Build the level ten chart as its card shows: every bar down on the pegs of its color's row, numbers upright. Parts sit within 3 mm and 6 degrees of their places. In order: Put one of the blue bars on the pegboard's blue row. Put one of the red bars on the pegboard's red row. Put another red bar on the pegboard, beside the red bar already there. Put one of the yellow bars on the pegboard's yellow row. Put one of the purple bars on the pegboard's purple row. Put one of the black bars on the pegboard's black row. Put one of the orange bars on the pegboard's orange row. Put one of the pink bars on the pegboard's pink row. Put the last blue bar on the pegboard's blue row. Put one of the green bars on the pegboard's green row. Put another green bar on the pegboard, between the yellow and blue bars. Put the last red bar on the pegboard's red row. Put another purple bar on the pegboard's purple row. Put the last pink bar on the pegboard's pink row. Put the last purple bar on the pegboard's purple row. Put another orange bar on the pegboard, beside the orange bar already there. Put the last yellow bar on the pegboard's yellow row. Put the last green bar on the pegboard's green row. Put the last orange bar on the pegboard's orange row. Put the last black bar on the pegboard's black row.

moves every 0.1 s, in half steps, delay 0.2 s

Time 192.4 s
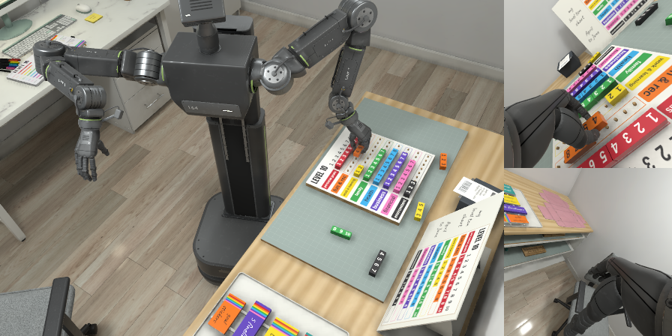C548 R374746477500600500479500402080t513490603i518589604m503590605r489590602l476588586e329706557 L577805535500600500417500555006t513474604i513445605m506464559r492470553l482467548e570691569

hold
hold
L501502498
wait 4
L497498503
L495500503
L496504502
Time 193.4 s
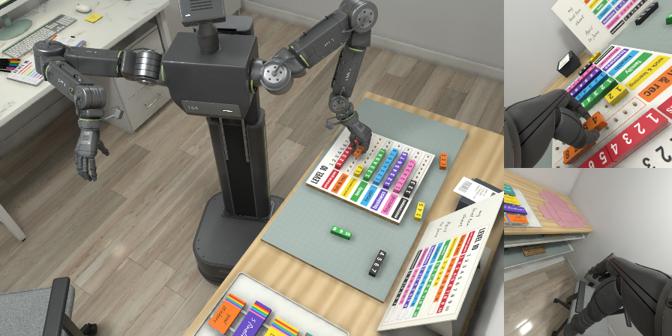C548 R374746477500600500479500402080t513490603i518589604m503590605r489590602l476588586e329706557 L577806535500600500417500555006t513474604i513445605m506464559r492470553l482467548e570692569

L497510500
L500512500
L502514501
L502514501
L500514503
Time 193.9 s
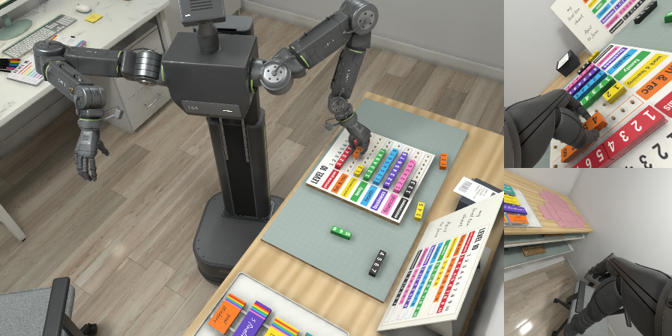C548 R374746477500600500479500402080t513490603i518589604m503590605r489590602l476588586e329705557 L576807535500600500417500555006t513474604i513445605m506464559r492470553l482467548e571694569

L500512503
L500512500
L500514500
L500512500
hold
